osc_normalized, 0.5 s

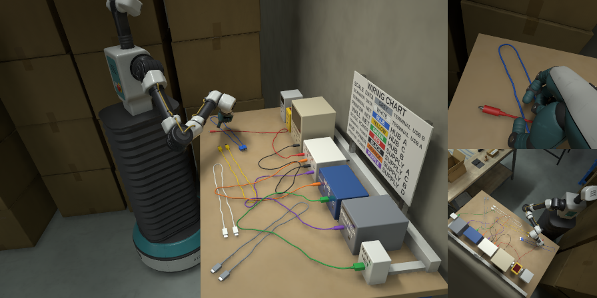R 316 -212 887, -25 26 -93, 73 68 0, 12, tips 18 28 106, 17 67 108, 6 44 74, -10 40 66, -21 39 60. Base. Camera -416 -1487 1658, 42 73 -53, 83 -56 -10

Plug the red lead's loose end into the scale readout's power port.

[-0.059, 0.079, -0.002, 0.002, -0.007, 0.156, 0.74, 0.000, 0.000, 0.000, 0.000, 0.000, 0.000, 0.000, 0.000, 0.000, 0.000, 0.000, 0.000, 0.000, 0.000, 0.000, 0.000, 0.000, 0.000]
